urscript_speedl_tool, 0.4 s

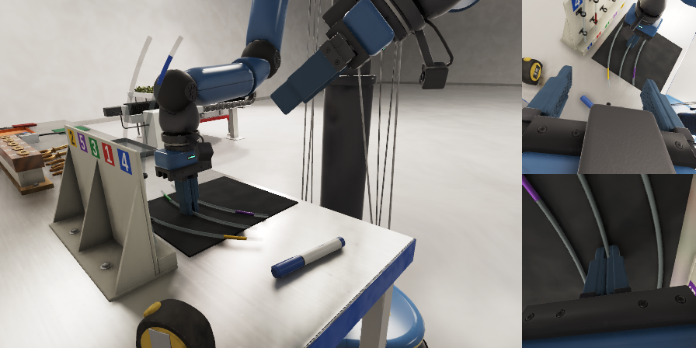R -151 267 574, 0 100 0, -66 0 -75, 5. L 45 39 414, -72 64 26, 34 0 94, 94. Base. Camera 1133, -1 33 94, 100 3 0

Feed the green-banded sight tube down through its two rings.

speedl(in_tool([0.000, 0.000, -0.027, 0.00, 0.00, 0.00]), a=5) # right
rq_move(255) # right
speedl(in_tool([0.000, 0.000, 0.000, 0.00, 0.00, 0.00]), a=5) # left
rq_move(0) # left
set_base([0.000, 0.000, 0.000])
